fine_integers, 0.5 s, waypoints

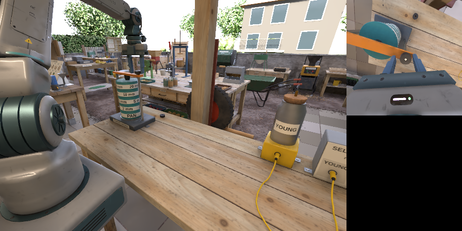R 572 170 297, 0 0 -100, 27 -96 0, 46. Base. Camera -33 -388 408, 79 46 -40, 50 -86 -1
57236,17002,29696,31092,4322,55,4575,0,0,0

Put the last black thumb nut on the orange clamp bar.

58362,16282,32415,31114,4381,-1,4575,12,1,-4
